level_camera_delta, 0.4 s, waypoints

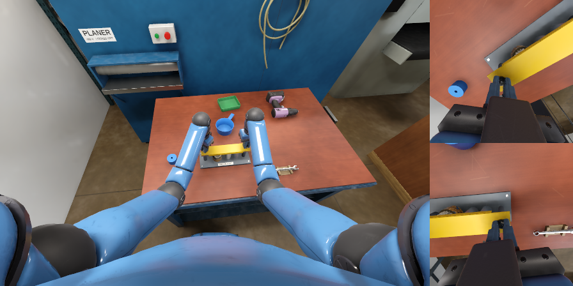R 172 719 486, 0 100 0, 98 0 21, 12. L -56 719 461, 0 100 0, 78 0 -63, 12. Base. Head 0 55. Camera 845, 0 82 57, 100 0 0

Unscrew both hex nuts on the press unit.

R500500499500404500488 L499499500500396500488 B500500500
